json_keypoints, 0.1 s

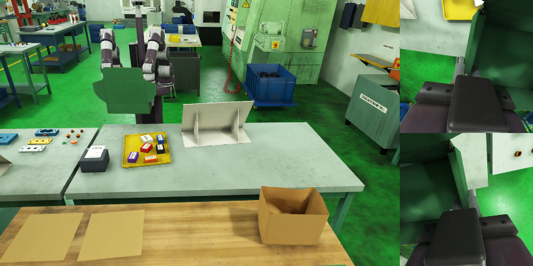R 472 -129 1030, 8 0 -100, 0 -100 0, 13. L 468 121 1030, 8 0 -100, 0 -100 0, 13. Base. Camera 2039 376 1695, -87 4 -49, 3 100 2
{"right": {"points": [462.3, -128.6, 1149.4, 472.0, -112.5, 1029.8, 472.1, -145.6, 1029.9]}, "left": {"points": [458.4, 121.2, 1149.5, 468.4, 104.6, 1030.0, 468.3, 137.5, 1029.9]}, "base": [0.0, 0.0, 0.000]}

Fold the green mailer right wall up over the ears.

{"right": {"points": [462.5, -127.7, 1149.6, 472.3, -114.8, 1029.9, 472.3, -141.6, 1030.0]}, "left": {"points": [458.6, 121.5, 1149.5, 468.6, 107.7, 1029.9, 468.5, 134.9, 1029.9]}, "base": [12.3, -54.8, 0.013]}
